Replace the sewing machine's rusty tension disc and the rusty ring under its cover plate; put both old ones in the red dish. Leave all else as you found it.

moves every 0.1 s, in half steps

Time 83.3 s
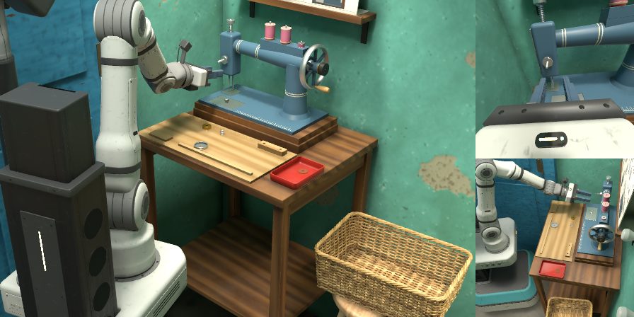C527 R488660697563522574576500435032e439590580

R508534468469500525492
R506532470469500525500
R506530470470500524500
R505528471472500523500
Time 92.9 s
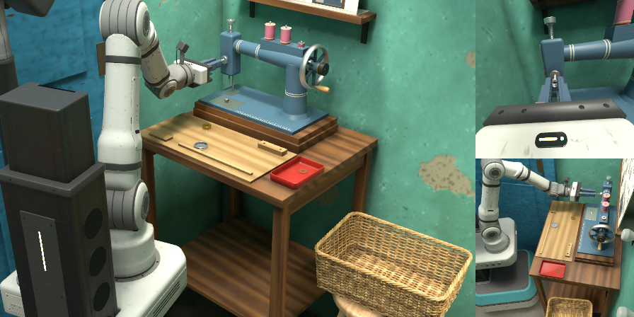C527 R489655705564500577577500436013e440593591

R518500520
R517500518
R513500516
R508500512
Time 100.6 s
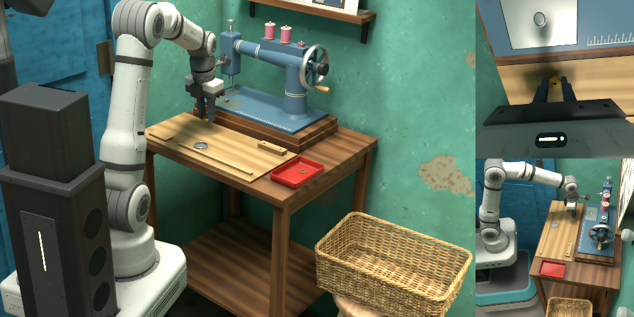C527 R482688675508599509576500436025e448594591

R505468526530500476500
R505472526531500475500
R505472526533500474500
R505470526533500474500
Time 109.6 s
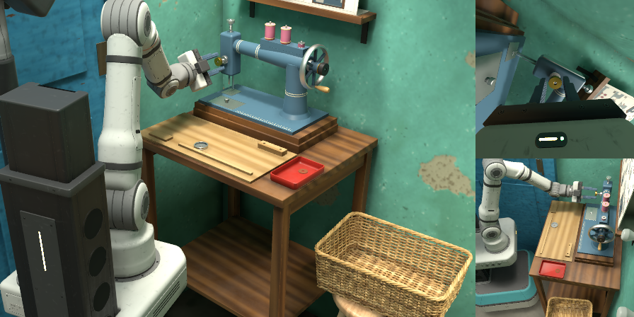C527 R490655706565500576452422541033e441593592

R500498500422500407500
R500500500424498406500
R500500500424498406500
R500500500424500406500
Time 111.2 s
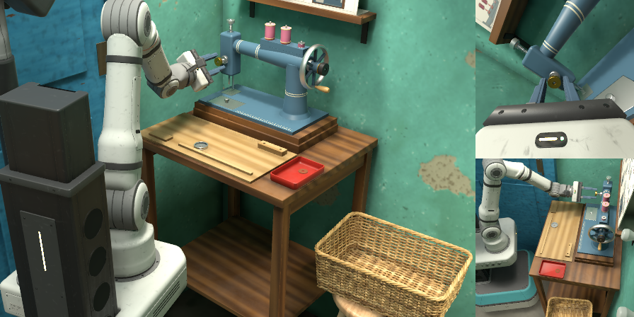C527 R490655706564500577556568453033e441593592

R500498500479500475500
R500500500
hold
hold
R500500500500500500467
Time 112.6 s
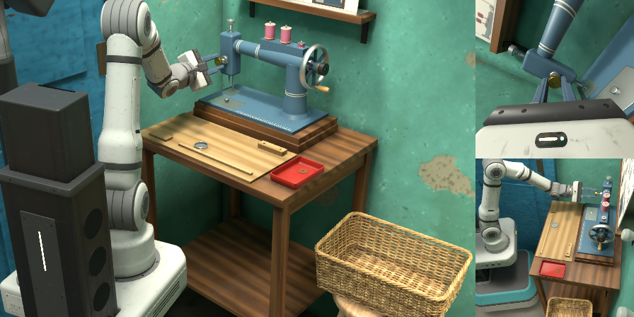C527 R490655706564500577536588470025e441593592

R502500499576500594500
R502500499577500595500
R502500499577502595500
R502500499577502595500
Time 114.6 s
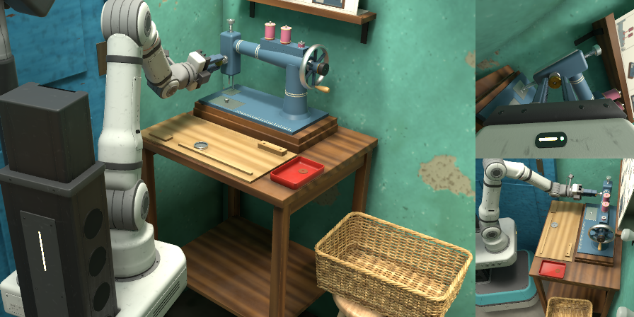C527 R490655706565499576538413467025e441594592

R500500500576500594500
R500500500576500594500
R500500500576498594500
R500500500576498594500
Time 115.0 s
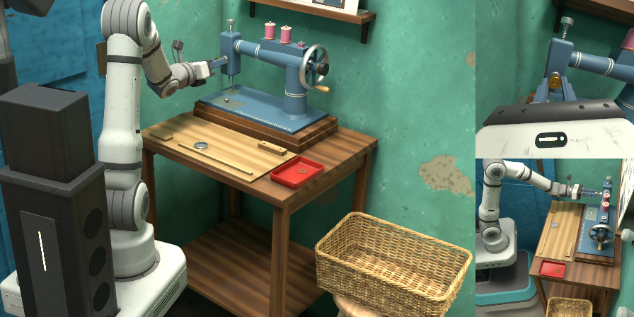C527 R490655706565500576572468438025e441594592

R500500500561498575510
R500500500534500540508
hold
hold
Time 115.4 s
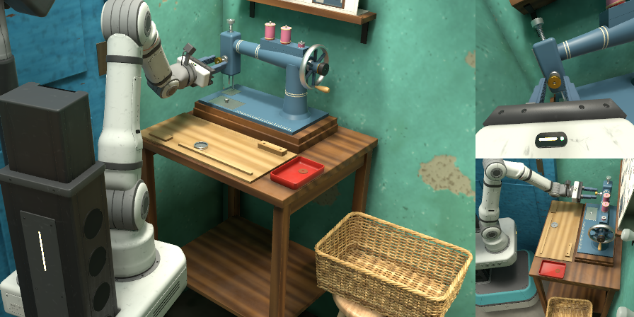C527 R490655706565500576574522437034e441594592

R500498500484500479500
R500498500456500448500
R500500500433500420500
R499500498424500409500
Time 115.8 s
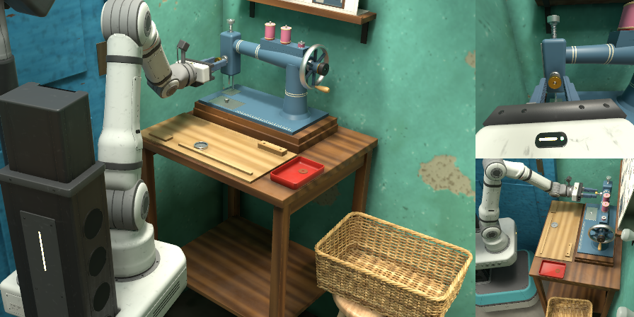C527 R490655707565500576575483436033e441593592

R500500500422500407500
R500500500422500407500
R500500500422500407500
R500500500424500406500
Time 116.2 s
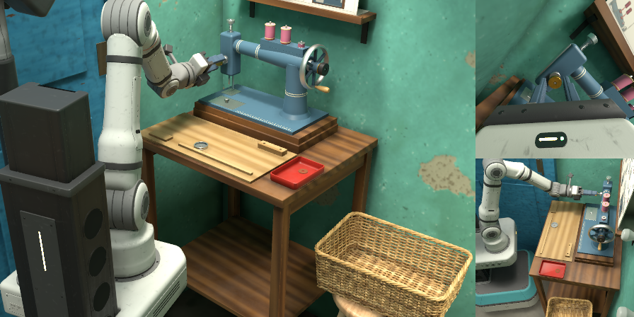C527 R490655706565500576547422460033e441593592

R500498500424498406500
R500500500422500407500
R501500497422500407500
R500500500422500407500
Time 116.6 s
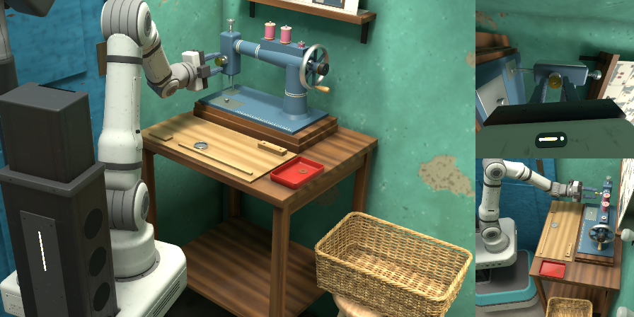C527 R490655706565500576480403517033e441593592

R500498500424500406500
R500498500424500406500
R500500500422500407500
R500500500422500407500
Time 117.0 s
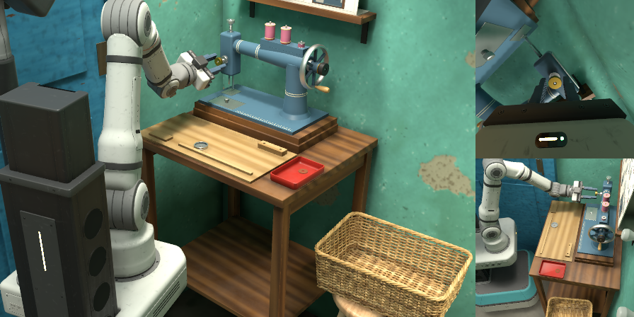C527 R490655706565500576432454558033e441593592

R500500500424500406500
R500500500424500406500
R500500500422500407500
R500500500422500407500
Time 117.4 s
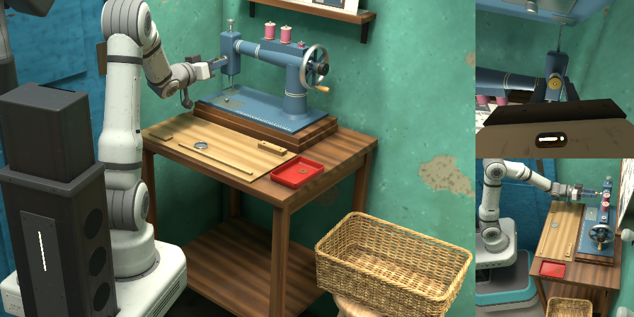C527 R490655706565500576429535561033e441594592

R499498498422500407500
R500500500422500407500
R500498500422500407500
R500500500422498407500
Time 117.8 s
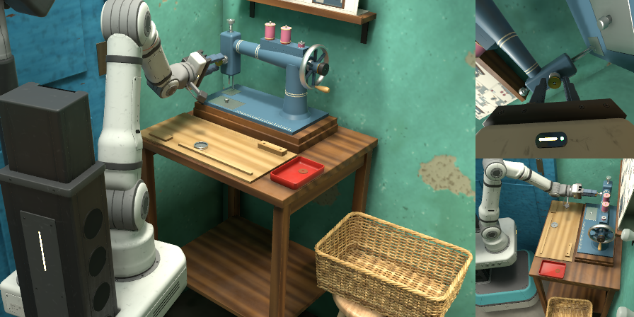C527 R490655706565500576471593524033e441593592

R500500500422498407500
R500500500424500406500
R500500500424500406500
R500500500422500407500
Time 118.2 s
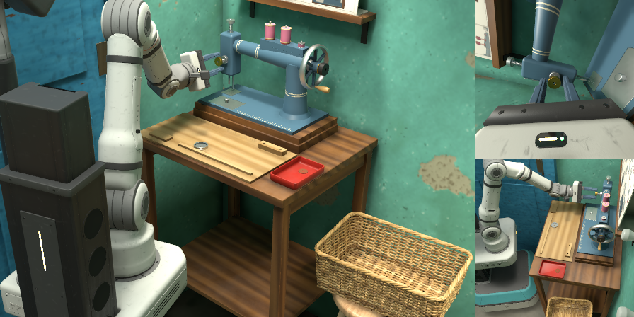C527 R490655707564500576533590473033e441594592

R499498498438500428500
R500500500466500460500
hold
R500500500
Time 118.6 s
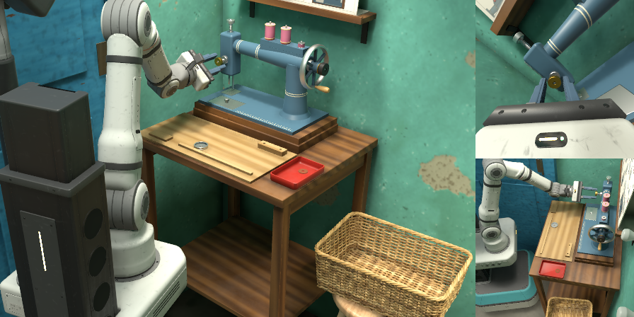C527 R490655706564500577559563450033e441593592

hold
hold
hold
R500500500500500500467
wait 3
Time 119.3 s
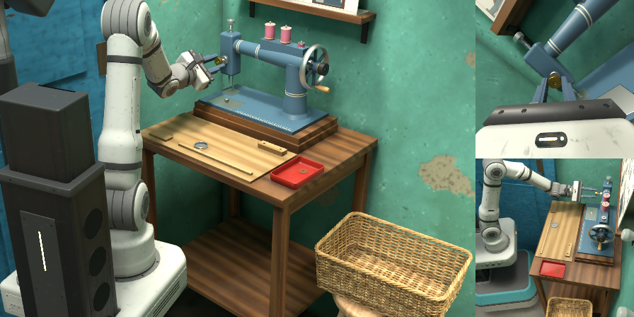C527 R490655707564500577559563450026e441593592

hold
hold
R502500499516500521500
R502500499545500554500
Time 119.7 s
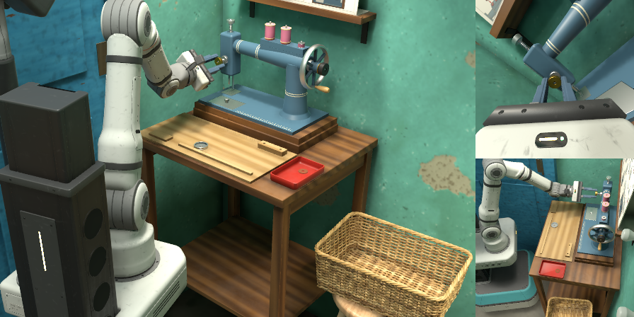C527 R490655707564500577553572455025e441593592

R502500499567500580500
R502500499575500592500
R502500499576500594500
R502500499577502595500
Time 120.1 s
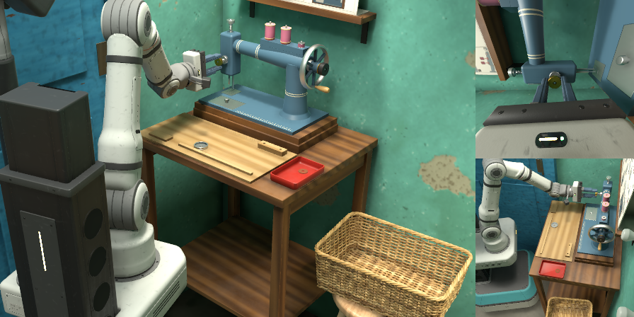C527 R490654707564500577498600502025e441593592

R502500499577502595500
R502500499577502595500
R502502499576500594500
R502502499576500594500
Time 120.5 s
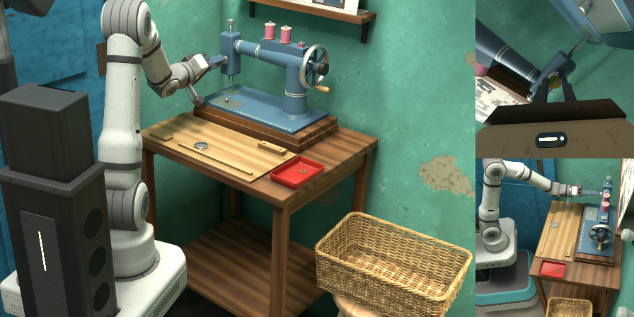C527 R490654707564500576442565549025e441593592

R502502499576500594500
R502502499576500594500
R500502500576500594500
R500502500576500594500
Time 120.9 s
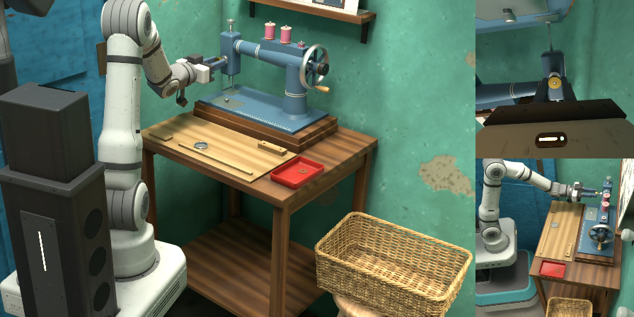C527 R490654707565499576424488564025e441593592

R500502500576500594500
R500502500576500594500
R500502500576500594500
R500502500576500594500
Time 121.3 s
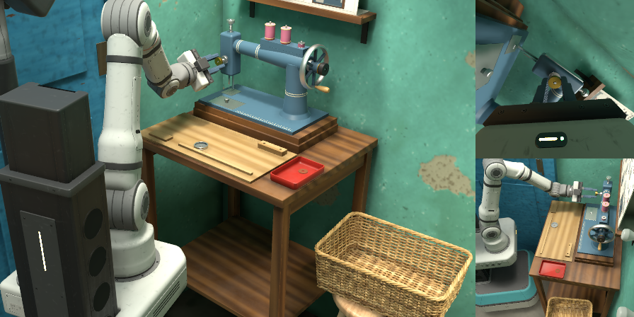C527 R490654706565500576455419537025e441594592

R500502500576500594500
R500502500576500594500
R500502500576500594500
R500500500576500594500
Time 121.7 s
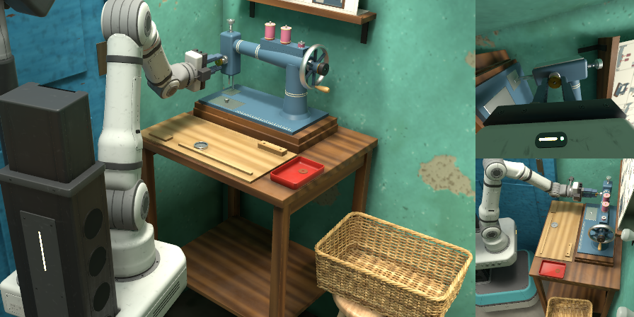C527 R490654706565499576508401493025e441594592

R500500500576500594500
R500500500576500594500
R500500500576498594500
R500500500576498594500
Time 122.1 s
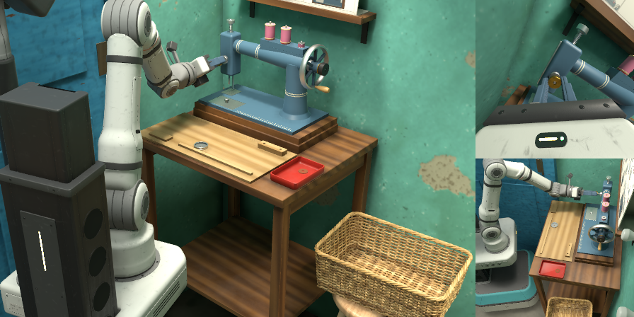C527 R490655707565500576566449444025e441594592

R500500500576498594500
R500500500577500595500
R500500500561500575510
R500500500534500540508
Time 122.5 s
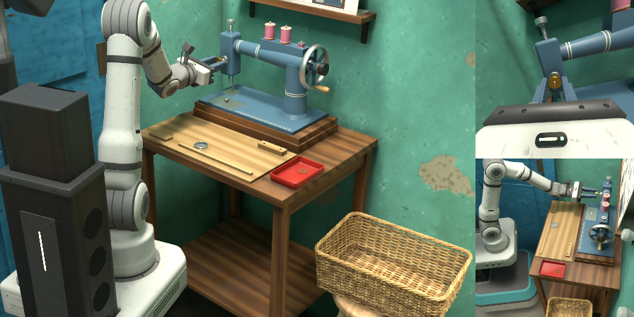C527 R490655707565500576575515436028e441594592

hold
hold
R500498500483500482500
R500498500456500448500
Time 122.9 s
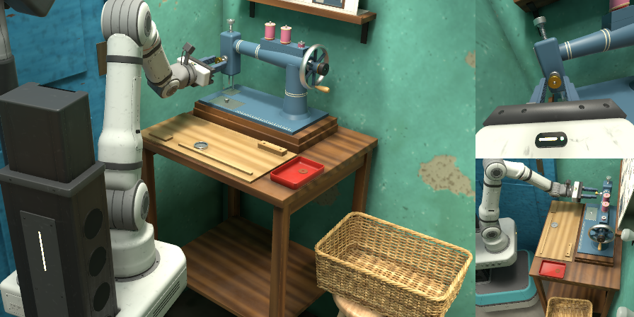C527 R490655707565500576576512436033e441594592

R500498500433500420500
R500500500424500406500
R500500500424500406500
R500500500422500407500
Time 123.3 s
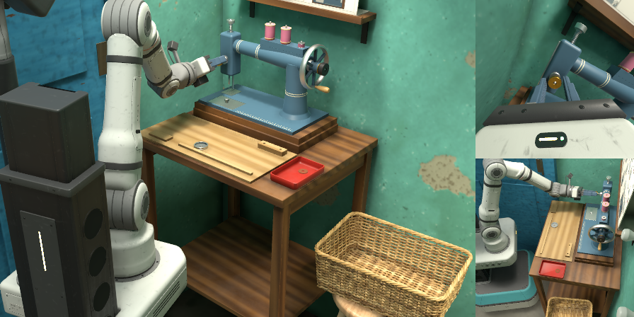C527 R490655707565500576559436450033e441594592

R500500500422500407500
R499500498422500407500
R500500500424500406500
R500500500424500406500
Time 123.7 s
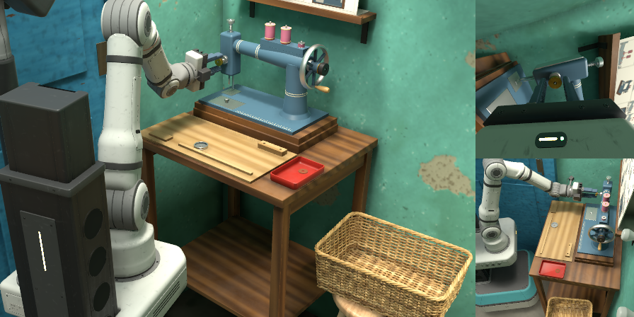C527 R490655707564500576503400497033e441594592

R500500500422500407500
R502500499422500407500
R500498500422500407500
R500498500424500406500
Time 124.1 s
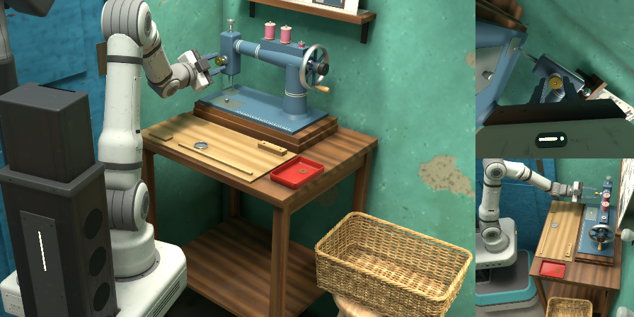C527 R490655707565500576452422541033e441594592

R499498498424500406500
R500500500422500407500
R500500500422500407500
R500500500422500407500
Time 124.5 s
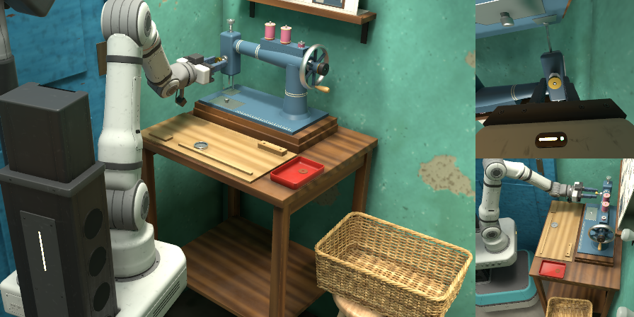C527 R490655707565500576424504565033e441594592

R500500500424500406500
R500500500424500406500
R500500500422500407500
R500500500422500407500
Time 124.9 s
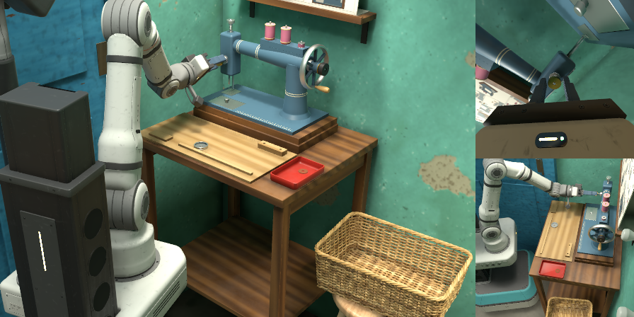C527 R490655707565500576451577542033e441594592

R500498500422500407500
R500500500422500407500
R499498498422500407500
R500500500422498407500
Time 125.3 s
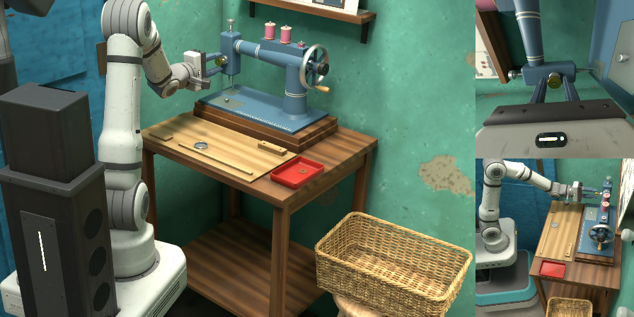C527 R490655707565500576510599491033e441594592

R500500500422498407500
R500500500422500407500
R500500500440500427500
R500500500469500460500
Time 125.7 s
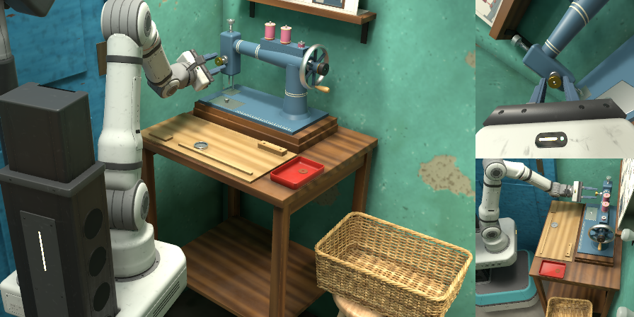C527 R490655707564500577558566451033e441593592

R502500499490500488500
hold
hold
R500500500501500502467
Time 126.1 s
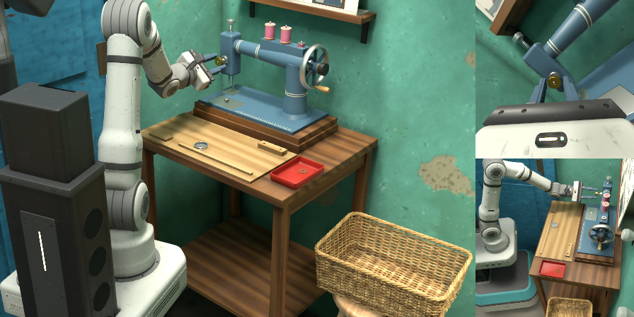C527 R490655707564500577559563450033e441593592

hold
hold
hold
R500500500505500504500
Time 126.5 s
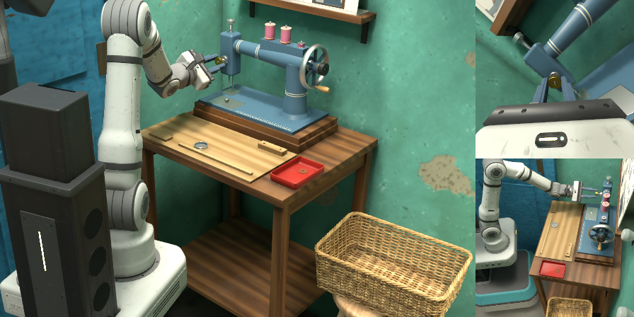C527 R490655707564500577559564451026e441593592

R500500500530500535500
R500500500557500568500
R500500500573500589500
R500500500575500592500
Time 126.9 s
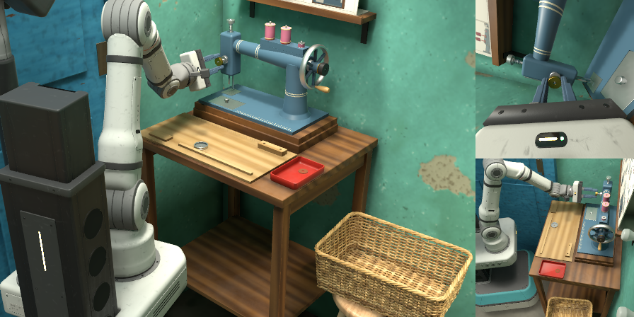C527 R490655707564499577522596483025e441594592

R502500499576500594500
R502500499576500594500
R502500499576500594500
R502500499576500594500
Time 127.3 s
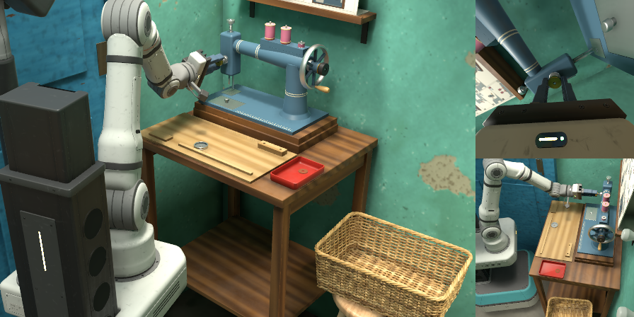C527 R490654707564499577461585534025e441594592

R502500499577500595500
R500500500577500595500
R500502500576500594500
R500502500576500594500
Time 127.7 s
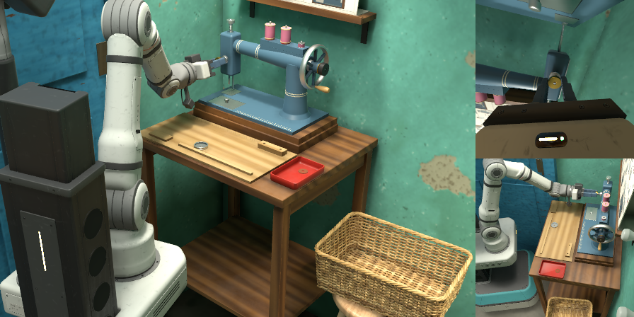C527 R490654707565500576427529562025e441594592

R500502500576500594500
R500502500576500594500
R500502500576500594500
R500502500576500594500
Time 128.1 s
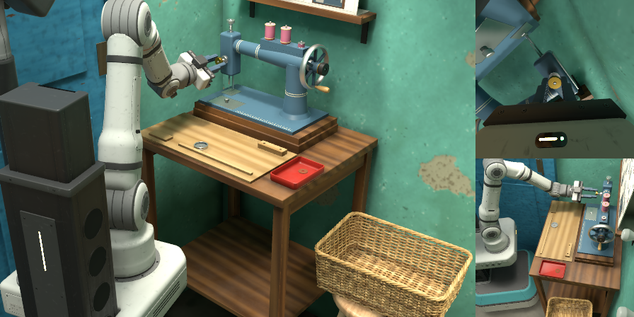C527 R490654707565500576434449555025e441594592

R500502500576500594500
R500500500576500594500
R500500500576500594500
R500500500576500594500
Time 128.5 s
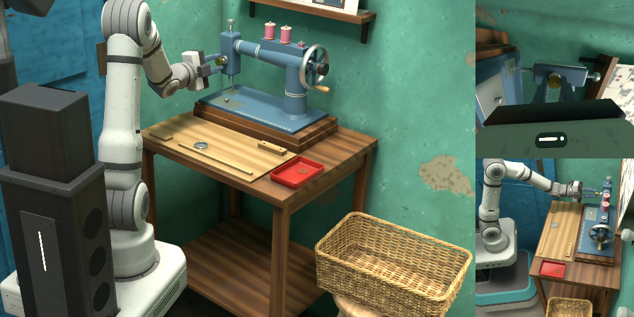C527 R490654707565500576492401506025e441594592

R500500500576500594500
R500500500576500594500
R500500500576500594500
R500500500576500594500
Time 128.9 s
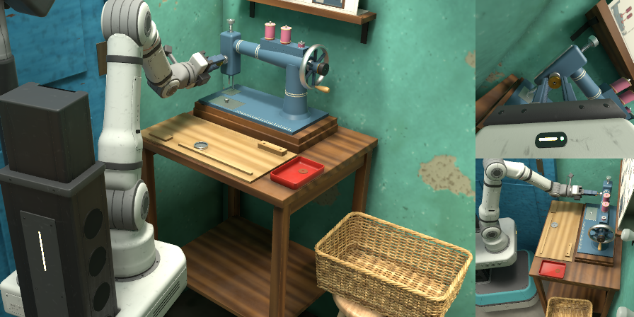C527 R490655707565500576550425457025e441594592

R500500500577500595500
R500500500579498594500
R500500500578498593500
R500500500572498587510
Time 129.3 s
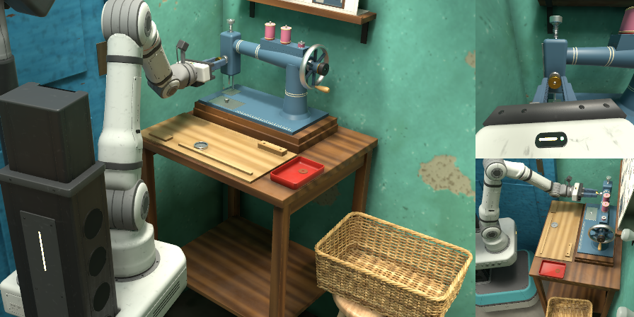C527 R490655707565499576576499435025e441594592

R500500500546500559508
R500500500519500526500
hold
R500500500496498493500
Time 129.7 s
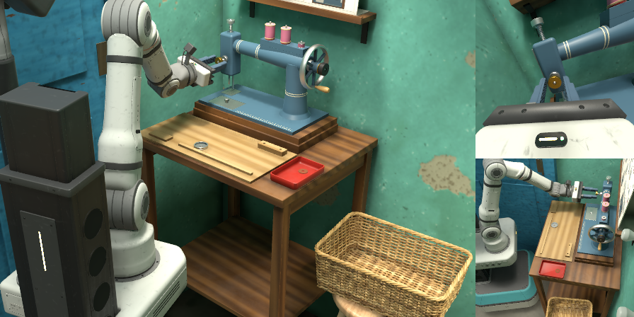C527 R490655707565500576574522437033e441594592

R500500500471500464500
R500500500443500432500
R500498500427500411500
R502498499422500407500
